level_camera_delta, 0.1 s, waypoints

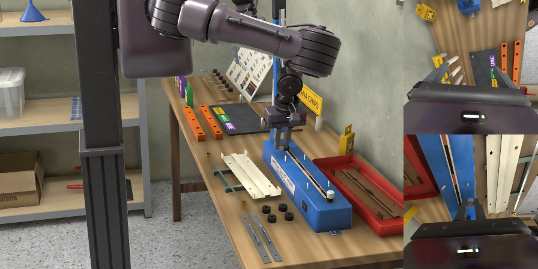R 225 624 1428, -4 98 21, -98 0 -20, 17. L 173 445 1744, 21 98 -7, -97 22 7, 110. Base. Camera 726, 0 38 92, 100 1 0

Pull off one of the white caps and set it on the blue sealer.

R500522499499500500483 L501501501500500500500 B500500500
